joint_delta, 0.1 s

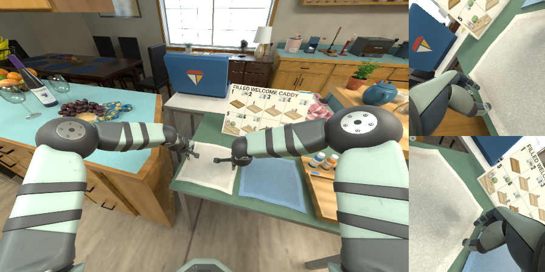R joints 126 15 44 110 55 15 13, 526 -141 842, -1 -2 -100, 97 -26 0, 22, tips 13 15 104, 13 63 105, 5 37 62, -8 34 56. L joints 118 16 47 92 36 7 -29, 589 71 838, -1 1 -100, -96 28 1, 22, tips 13 -15 104, 13 -63 105, 5 -37 63, -8 -34 56. Torso joints 635. Base. Head 0 42. Camera 138 0 1374, 74 0 -67, 0 -100 0

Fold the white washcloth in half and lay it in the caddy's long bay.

R471490488490487526505499t500500499i500500500m500500500r500500501 L476495490490484512495499t500500500i500500500m500500501r500500501 B500500500 E501500
